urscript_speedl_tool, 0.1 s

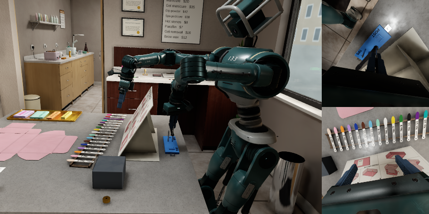R -185 329 1199, -19 98 0, -3 -1 100, 110. L 80 418 1136, -6 99 14, -86 2 -52, 4. Base. Camera 547, 1 28 96, 100 -5 0

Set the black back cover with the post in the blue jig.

speedl(in_tool([0.000, 0.000, 0.000, 0.00, 0.00, 0.00]), a=5) # right
rq_move(0) # right
speedl(in_tool([0.004, 0.000, 0.021, 0.00, 0.00, 0.00]), a=5) # left
rq_move(255) # left
set_base([0.000, 0.000, 0.00])
